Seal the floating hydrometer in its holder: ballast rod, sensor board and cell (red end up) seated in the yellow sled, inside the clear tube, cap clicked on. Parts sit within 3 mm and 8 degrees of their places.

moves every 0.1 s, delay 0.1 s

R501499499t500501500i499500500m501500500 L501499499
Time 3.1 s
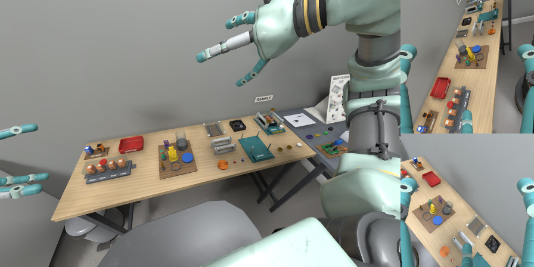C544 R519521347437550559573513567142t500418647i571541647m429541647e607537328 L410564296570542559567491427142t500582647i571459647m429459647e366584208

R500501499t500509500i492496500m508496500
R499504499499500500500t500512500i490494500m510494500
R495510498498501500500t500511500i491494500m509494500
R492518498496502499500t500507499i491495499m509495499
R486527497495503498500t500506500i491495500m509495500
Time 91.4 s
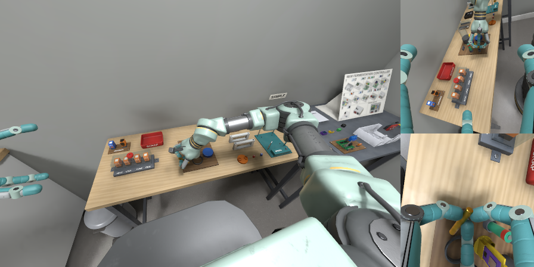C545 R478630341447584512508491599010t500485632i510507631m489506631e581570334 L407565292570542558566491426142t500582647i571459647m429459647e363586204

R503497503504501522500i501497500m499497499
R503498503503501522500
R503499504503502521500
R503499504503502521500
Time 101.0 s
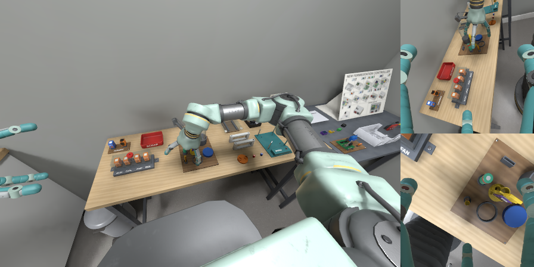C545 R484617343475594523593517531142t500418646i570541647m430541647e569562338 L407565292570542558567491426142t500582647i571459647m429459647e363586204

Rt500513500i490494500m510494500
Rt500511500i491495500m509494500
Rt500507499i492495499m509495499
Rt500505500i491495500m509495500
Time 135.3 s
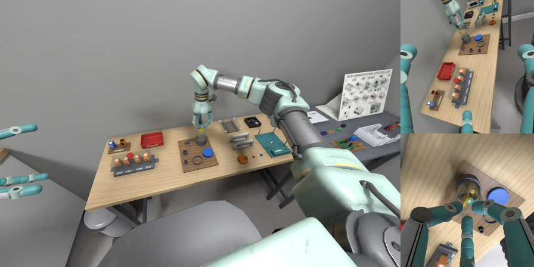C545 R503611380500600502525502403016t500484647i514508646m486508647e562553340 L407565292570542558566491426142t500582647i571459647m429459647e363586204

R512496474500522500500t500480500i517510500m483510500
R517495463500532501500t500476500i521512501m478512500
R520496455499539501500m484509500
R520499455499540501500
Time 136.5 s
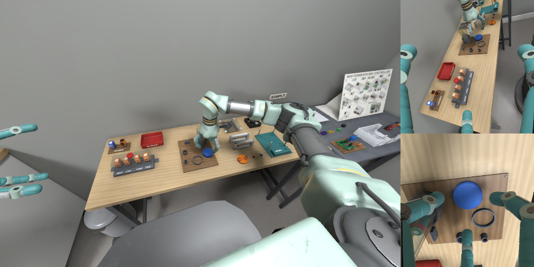C545 R511631359500600500462500407072t500455647i538522647m462522647e577571335 L407565292570542558567491426142t500582647i571459647m429459647e363586204

R502512499
R501505499
hold
hold
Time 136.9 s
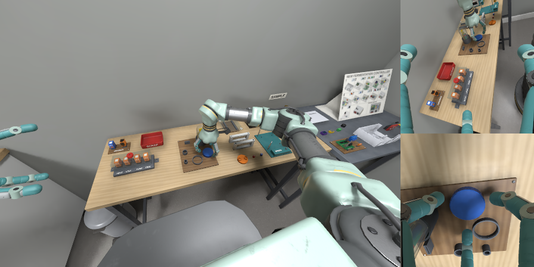C545 R511636360500600501462501407072t500455647i538522647m462522647e577573334 L407565292570542558567491426142t500582647i571459647m429459647e363586204

hold
R501501499
R502503499499500500500
R502508499
R502511499
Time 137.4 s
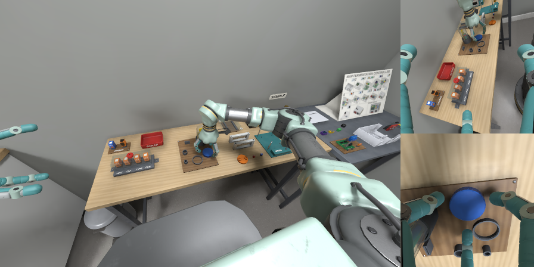C545 R511637360500600500462500407072t500455647i538522647m462522647e577574334 L407565292570542558567491426142t500582647i571459647m429459647e363586204

R501511499
R501508500
hold
R501501499
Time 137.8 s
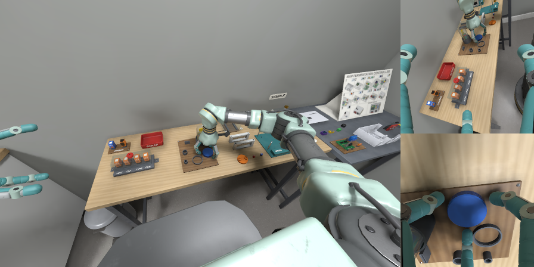C545 R511640360500600500462500407072t500455647i538522647m462522647e577576334 L407565292570542558567491426142t500582647i571459647m429459647e363586204

hold
hold
Rt500505500i495497500m504498500
hold
Rt500505500m504498500
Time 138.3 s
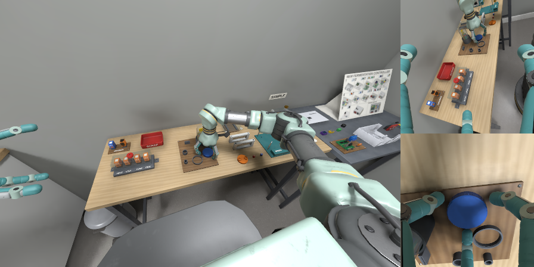C545 R511641359500600500462500407068t500458647i536521647m463521647e577576334 L407565292570542558567491426142t500582647i571459647m429459647e363586204

Rt500505500i495497500m504497500
Rt500505500i495497500m504497500
Rt500505500i495497500m505497500
Rt500505500i495497500m505498500
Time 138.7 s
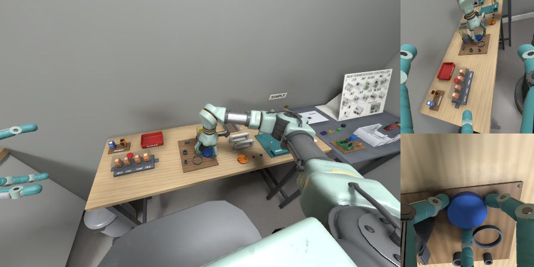C545 R511641359500600500462500407057t500463647i531518647m467518647e577576334 L407565292570542558566491426142t500582647i571459647m429459647e363586204

Rt500506498i492496497m507496498
Rt500518494i477487490m522487491
Rt500528487i464479479m535480480
Rt500532485i461478475m539478476
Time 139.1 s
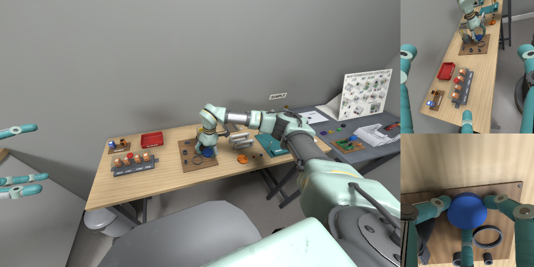C545 R511641359500600500462500407051t500467646i528517646m470517646e577576334 L407565292570542558567491426142t500582647i571459647m429459647e363586204

hold
hold
R501493499t500529487i462477476
R501485500
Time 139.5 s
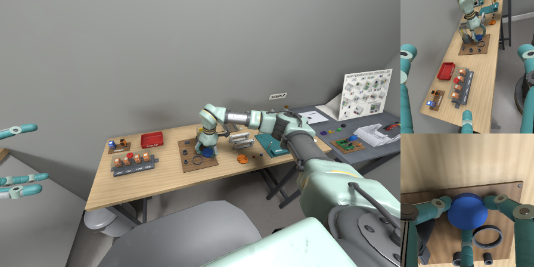C545 R511641359500600500462500407050t500468646i528517646m470517646e577576334 L407565292570542558567491426142t500582647i571459647m429459647e363586204

R501470500
R501457500
R501445499
R501440499
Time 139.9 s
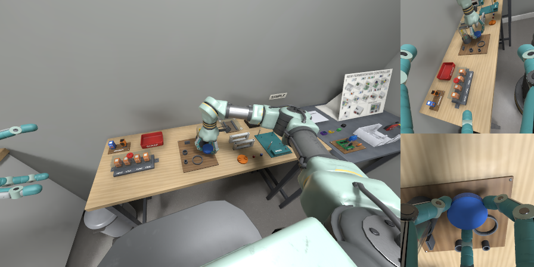C545 R511628360500600500462500407050t500468646i528516646m470517646e578569335 L407565292570542558566491426142t500582647i571459647m429459647e363586204

R499442503501500500500
R496448510502500501500
R491462522505500502500
R486475534507500503500
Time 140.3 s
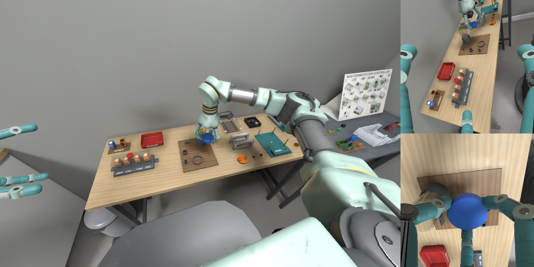C545 R510611363499600502462502407050t500468646i528516646m470517646e576558337 L407565292570542558566491426142t500582647i571459647m429459647e363586204

R484490541508500503500
R484499541508500503500
R488506531507500503500
R493510519505500502500
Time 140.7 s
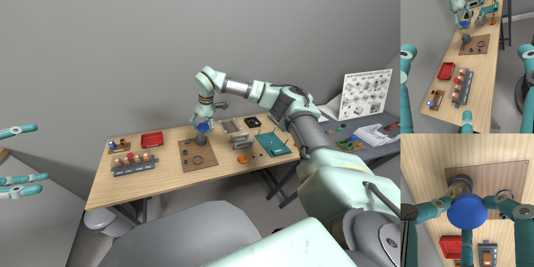C545 R505609375496599510462508408050t500468646i528516646m470517646e571556338 L407565292570542558567491426142t500582647i571459647m429459647e363586204

R498508509i462478476m539479477
hold
hold
hold
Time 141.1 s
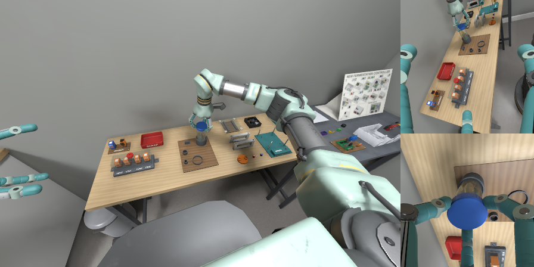C545 R503611379495599513462510408050t500468646i528516646m470517646e569558339 L407565292570542558567491426142t500582647i571459647m429459647e363586204

R499501499
R498504499499500501500
R499505499
R500505500
R501503500500500500500
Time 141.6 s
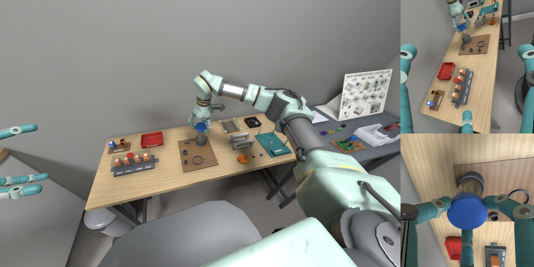C545 R503613379494599512462509408050t500468646i528516646m470517646e568560339 L407565292570542558567491426142t500582647i571459647m429459647e363586204

R501501501
R500500502
R500500503499500500500
R500501503496500499500
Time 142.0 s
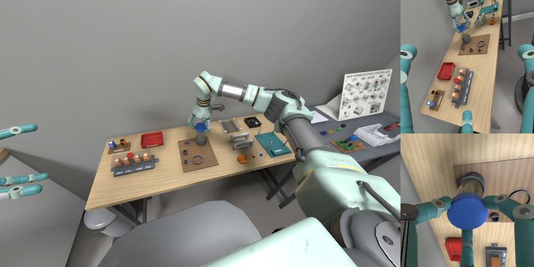C545 R502614380495599512462509408050t500468646i528517646m470517646e567560339 L407565292570542558566491426142t500582647i571459647m429459647e363586204

R500501503493500498500
R499502503491500497500
R500501501490500496500
R501502500
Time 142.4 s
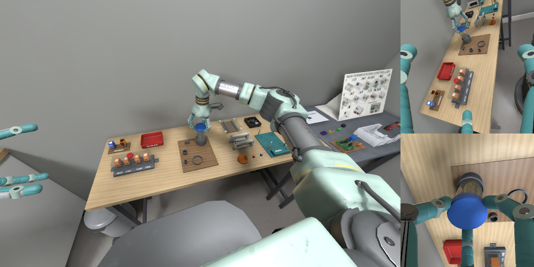C545 R502615380498600502462501408050t500468646i529516646m470517646e562558340 L407565292570542558567491426142t500582647i571459647m429459647e363586204

R501503498i461479475m539479476
R502503498
R502503498
hold
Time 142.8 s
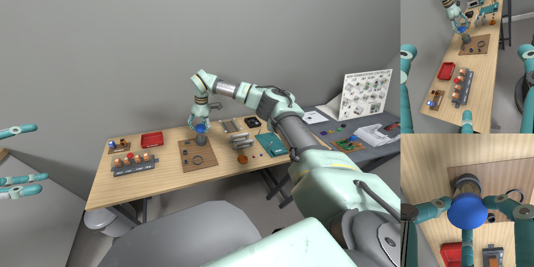C545 R502616380500600499462499408050t500468646i528517646m470517646e561558340 L408565292570542558567491426142t500582647i571459647m429459647e363586204

hold
hold
R500504499
R501507499
R501510499
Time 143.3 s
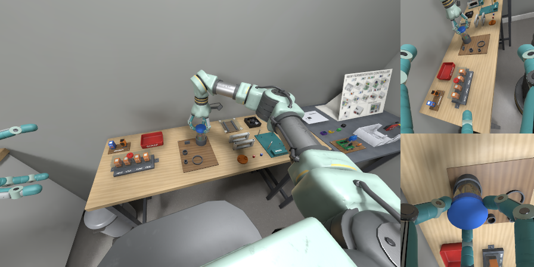C545 R502616380500600499462499408050t500468646i528517646m470517646e561559340 L407565292570542558566491426142t500582647i571459647m429459647e363586204

R501512499
R501514500i461480477m539480477
R500515500499500500500t500530486i462478476m537478478
R500515499
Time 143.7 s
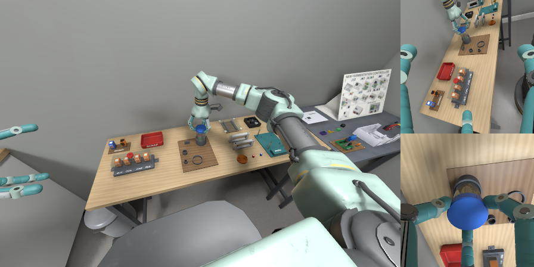C545 R502617381499600500462500408050t500468645i529516646m471517645e560559341 L407565292570542558566491426142t500582647i571459647m429459647e362586205

R500515499
R500512499
R501509499
R501504499
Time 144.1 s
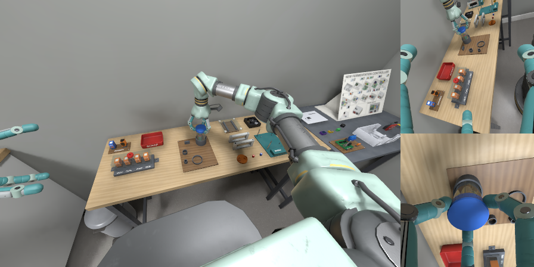C544 R502617381499600500461499408050t500468645i530515646m472517645e560560341 L407565293570542558567491426142t500582647i571459647m429459647e362586205

R501499499
R501496499
R500493499
R501492499
